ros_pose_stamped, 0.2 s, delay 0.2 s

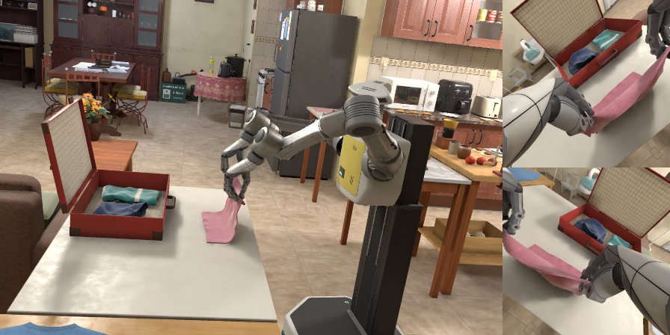R 593 -24 175, -14 15 -98, 99 2 -14, 0, tips 18 46 133, 25 61 135, 7 61 135, -11 57 131. L 613 191 175, -15 -3 -99, -97 22 14, 1, tips 17 -43 134, 25 -60 136, 7 -61 136, -11 -54 131. Base. Camera 942 1751 762, -22 -93 -29, -97 19 11
right_pose: {position: {x: 0.5932, y: -0.0243, z: 0.1753}, orientation: {x: -0.699, y: -0.707, z: -0.003, w: 0.104}}
right_gripper: {position: 0.0000}
right_thumb: {thumb_x: 0.0180, thumb_y: 0.0463, thumb_z: 0.1327}
right_index: {index_x: 0.0247, index_y: 0.0613, index_z: 0.1347}
right_middle: {middle_x: 0.0069, middle_y: 0.0608, middle_z: 0.1348}
right_ring: {ring_x: -0.0109, ring_y: 0.0568, ring_z: 0.1313}
left_pose: {position: {x: 0.6132, y: 0.1909, z: 0.1753}, orientation: {x: 0.625, y: -0.777, z: -0.034, w: 0.070}}
left_gripper: {position: 0.0012}
left_thumb: {thumb_x: 0.0174, thumb_y: -0.0432, thumb_z: 0.1338}
left_index: {index_x: 0.0255, index_y: -0.0599, index_z: 0.1355}
left_middle: {middle_x: 0.0070, middle_y: -0.0613, middle_z: 0.1358}
left_ring: {ring_x: -0.0111, ring_y: -0.0539, ring_z: 0.1312}
base: {forward: 0.0000, left: 0.0000, turn_left: 0.000}

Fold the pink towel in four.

right_pose: {position: {x: 0.5690, y: -0.0221, z: 0.1496}, orientation: {x: -0.699, y: -0.705, z: 0.012, w: 0.119}}
right_thumb: {thumb_x: 0.0189, thumb_y: 0.0618, thumb_z: 0.1256}
right_index: {index_x: 0.0230, index_y: 0.0505, index_z: 0.1308}
right_middle: {middle_x: 0.0066, middle_y: 0.0558, middle_z: 0.1325}
left_pose: {position: {x: 0.5891, y: 0.1934, z: 0.1495}, orientation: {x: 0.625, y: -0.775, z: -0.048, w: 0.083}}
left_gripper: {position: 0.0000}
left_thumb: {thumb_x: 0.0194, thumb_y: -0.0635, thumb_z: 0.1256}
left_index: {index_x: 0.0229, index_y: -0.0476, index_z: 0.1307}
left_middle: {middle_x: 0.0060, middle_y: -0.0538, middle_z: 0.1327}
left_ring: {ring_x: -0.0111, ring_y: -0.0538, ring_z: 0.1312}
